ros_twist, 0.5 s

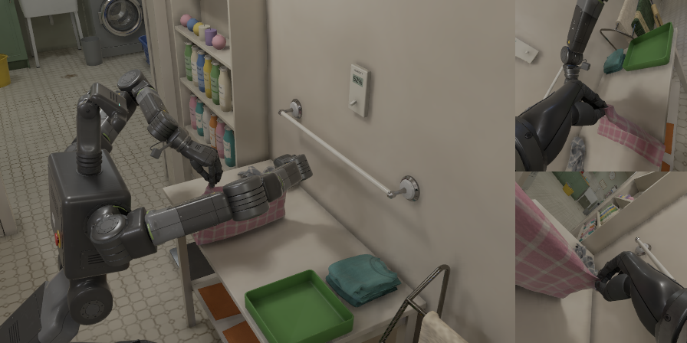R 651 21 921, 28 34 -90, 6 93 37, 0, tips 16 45 122, 19 59 126, 4 57 125, -12 52 122, -27 54 109. L 397 22 988, 23 -2 -97, -68 71 -17, 0, tips 12 -50 122, 23 -52 126, 4 -54 127, -13 -47 122, -28 -49 109. Base. Camera -72 -1310 1841, 37 78 -50, 90 -44 -2

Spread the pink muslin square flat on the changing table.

right_twist: {linear: {x: 0.004, y: -0.103, z: -0.112}, angular: {x: -0.01, y: 0.04, z: 0.06}}
right_gripper: {position: 0.000}
right_thumb: {thumb_x: 0.000, thumb_y: 0.000, thumb_z: 0.000}
right_index: {index_x: 0.000, index_y: 0.000, index_z: 0.000}
right_middle: {middle_x: 0.000, middle_y: 0.000, middle_z: 0.000}
right_ring: {ring_x: 0.000, ring_y: 0.000, ring_z: 0.000}
right_little: {little_x: 0.000, little_y: 0.000, little_z: 0.000}
left_twist: {linear: {x: 0.003, y: -0.124, z: -0.114}, angular: {x: 0.02, y: 0.10, z: -0.04}}
left_gripper: {position: 0.000}
left_thumb: {thumb_x: 0.000, thumb_y: 0.000, thumb_z: 0.000}
left_index: {index_x: 0.000, index_y: 0.000, index_z: 0.000}
left_middle: {middle_x: 0.000, middle_y: 0.000, middle_z: 0.000}
left_ring: {ring_x: 0.000, ring_y: 0.000, ring_z: 0.000}
left_little: {little_x: 0.000, little_y: 0.000, little_z: 0.000}
cmd_vel: {linear: {x: 0.000, y: 0.000}, angular: {z: 0.000}}
